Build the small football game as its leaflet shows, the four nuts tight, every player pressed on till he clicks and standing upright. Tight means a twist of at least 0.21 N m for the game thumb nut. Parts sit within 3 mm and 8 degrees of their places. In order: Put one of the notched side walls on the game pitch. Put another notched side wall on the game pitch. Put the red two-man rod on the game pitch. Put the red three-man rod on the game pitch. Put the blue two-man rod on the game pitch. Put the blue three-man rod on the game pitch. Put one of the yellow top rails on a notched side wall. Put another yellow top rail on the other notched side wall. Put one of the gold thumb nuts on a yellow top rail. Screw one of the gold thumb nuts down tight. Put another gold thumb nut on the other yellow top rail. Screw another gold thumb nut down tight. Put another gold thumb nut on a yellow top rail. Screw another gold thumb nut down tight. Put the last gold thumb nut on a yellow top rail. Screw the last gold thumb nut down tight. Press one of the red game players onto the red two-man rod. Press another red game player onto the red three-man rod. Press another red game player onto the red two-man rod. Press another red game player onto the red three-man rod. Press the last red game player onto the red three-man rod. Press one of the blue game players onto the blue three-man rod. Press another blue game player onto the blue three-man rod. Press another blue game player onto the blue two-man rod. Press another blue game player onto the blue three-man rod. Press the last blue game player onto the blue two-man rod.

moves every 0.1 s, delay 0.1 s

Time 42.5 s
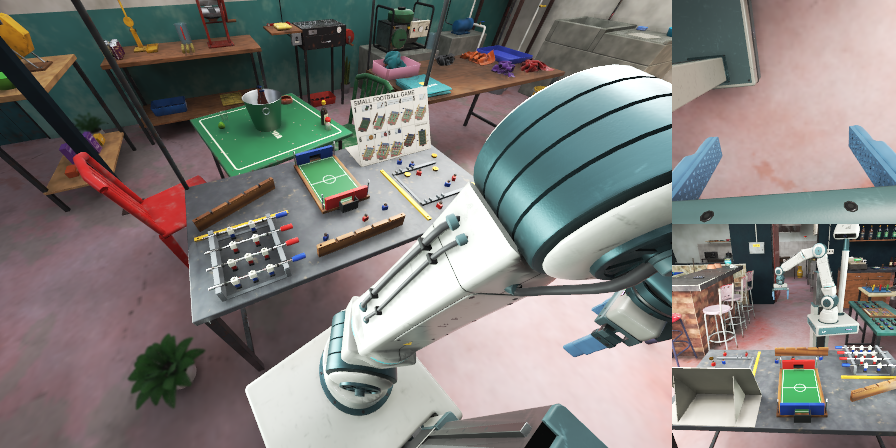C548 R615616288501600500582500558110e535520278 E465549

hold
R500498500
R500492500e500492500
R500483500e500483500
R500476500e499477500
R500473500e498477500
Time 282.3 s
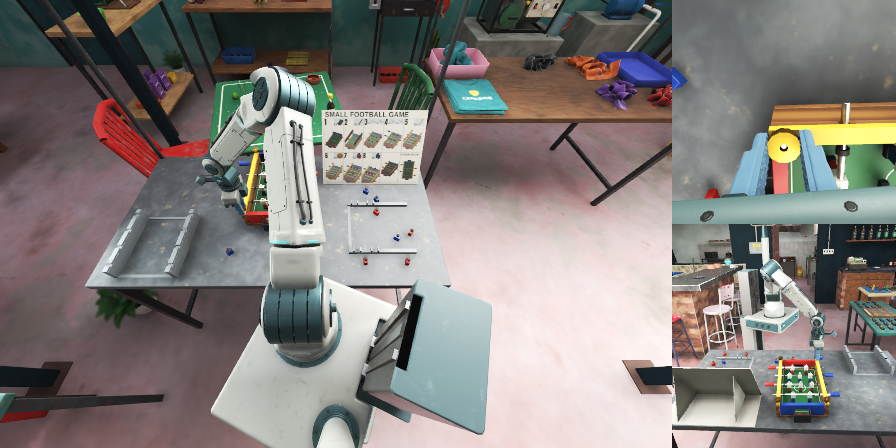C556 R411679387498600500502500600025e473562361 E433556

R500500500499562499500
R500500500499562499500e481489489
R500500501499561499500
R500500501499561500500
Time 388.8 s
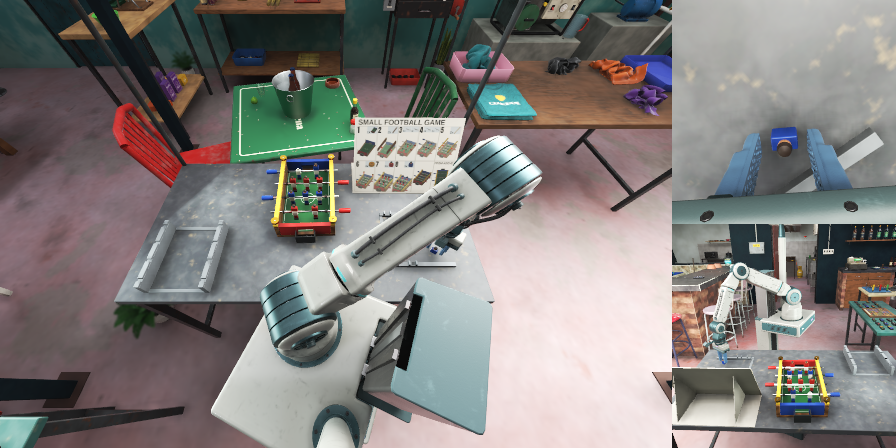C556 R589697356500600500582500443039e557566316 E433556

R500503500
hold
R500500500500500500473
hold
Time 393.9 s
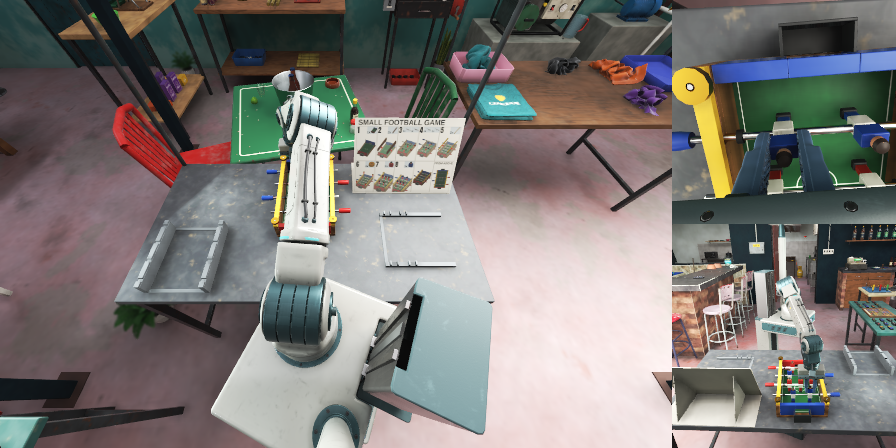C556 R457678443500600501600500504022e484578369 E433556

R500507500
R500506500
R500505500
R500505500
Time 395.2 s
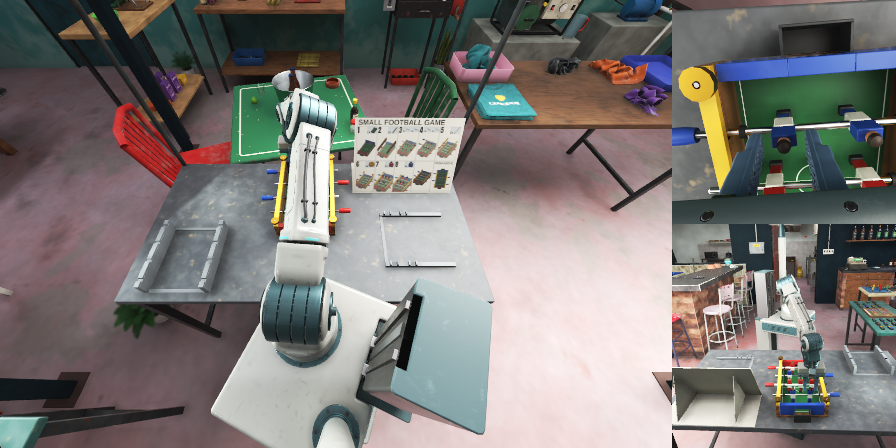C556 R457674443500600500600500504035e484577368 E433556

R504455479e511459480
R508454463e516448470
R511454449500500500540e518441461
R512454440500500500540e516439452
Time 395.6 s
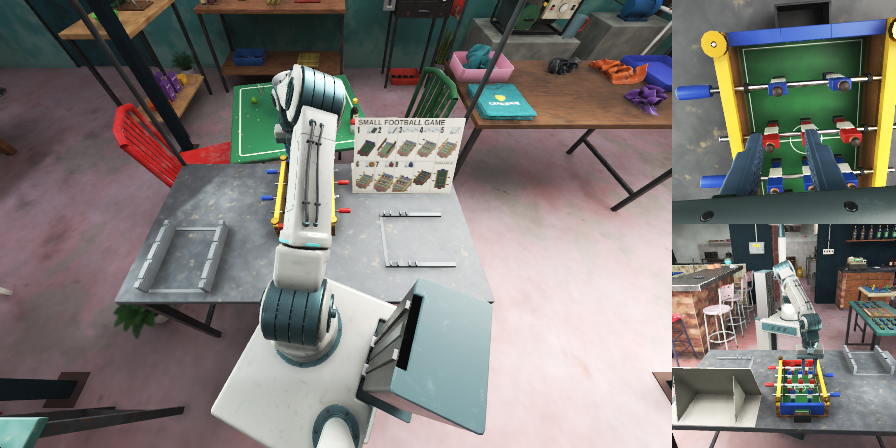C556 R459656433500600501600500504035e488561360 E433556

R512454437499500500540e513442447
R513457436499500500540e509447443
R513460437499500500533e505453441
R512469439
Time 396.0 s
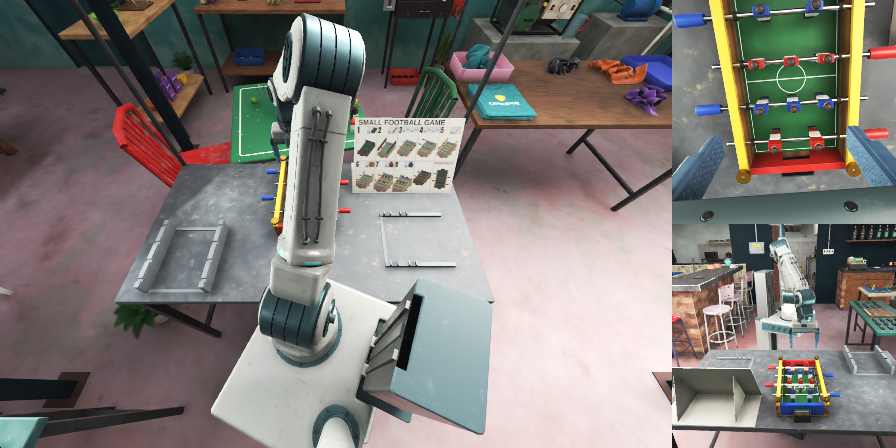C556 R464638408500600501600500504110e493537339 E433556

R511480444
R508491458498500500500
R506497473
R503500488
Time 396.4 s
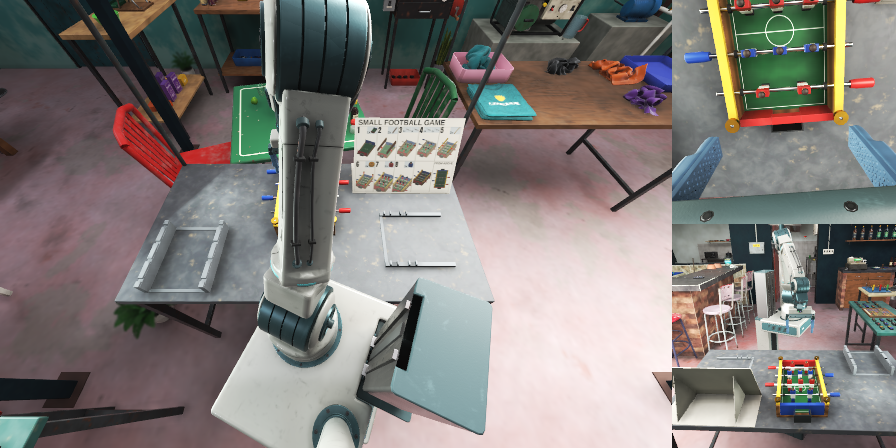C556 R468630388500600501600500505110e492523319 E433556

R501500496
hold
hold
hold
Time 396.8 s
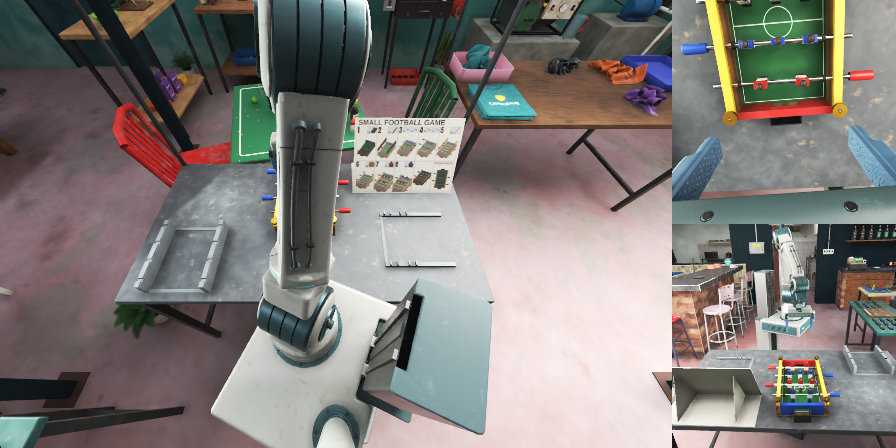C556 R469630386500600500600500505110e492522316 E433556

hold
hold
hold
hold
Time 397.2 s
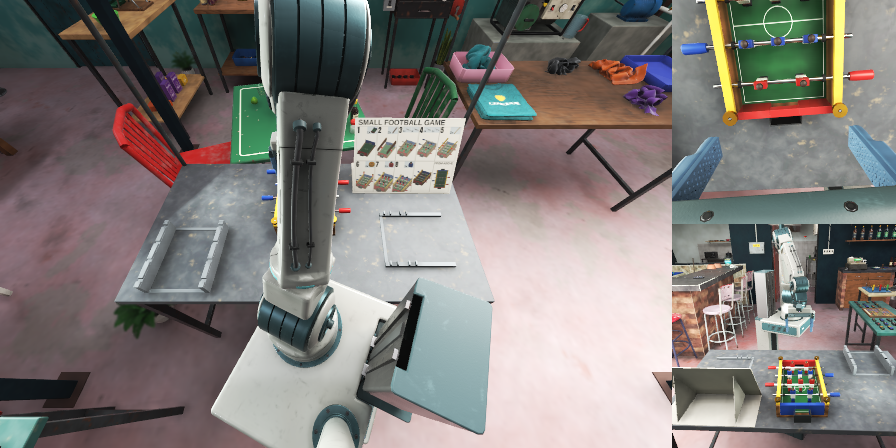C556 R469630386500600500600500505110e492522316 E433556

hold
hold
hold
hold
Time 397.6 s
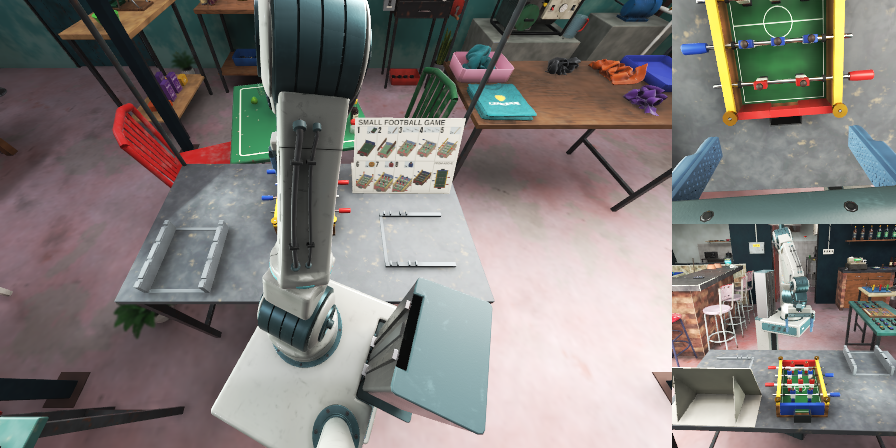C556 R469630386500600500600500505110e492522316 E433556

done
